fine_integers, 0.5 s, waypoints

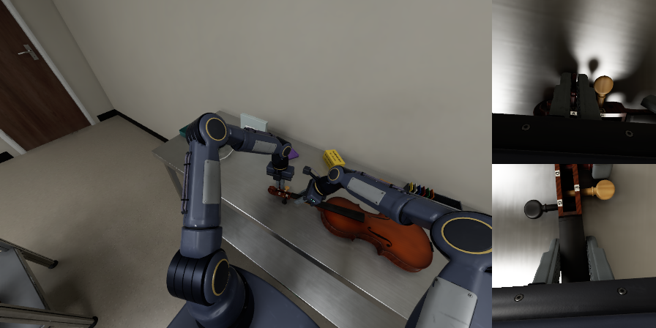R 520 124 33, -8 46 -88, 99 14 -1, 27. L 544 226 22, 3 -15 -99, 13 -98 15, 6. Base. Camera 38 49 678, 57 42 -71, 60 -80 0
51995,12426,3264,-17907,-20624,-4320,2676,54373,22576,2171,29854,2032,277,648,0,0,0

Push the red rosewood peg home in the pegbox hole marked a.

52232,12397,2790,-17968,-20597,-4389,13,54448,22496,2202,30857,2090,105,0,1,-3,-3
